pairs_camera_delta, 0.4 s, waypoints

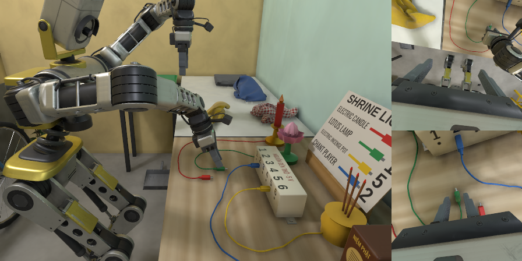R 75 100 851, 41 84 37, -2 41 -91, 32. L -41 -215 886, -1 91 41, -3 41 -91, 110. Base. Camera 478, 1 -91 -41

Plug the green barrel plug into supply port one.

R: position x=+4 y=+18 z=+8 rotation rx=+0.4 ry=+0.4 rz=+0.1 | L: position x=+0 y=+0 z=+0 | base forward=+0 left=+0 turn_left=+0.0
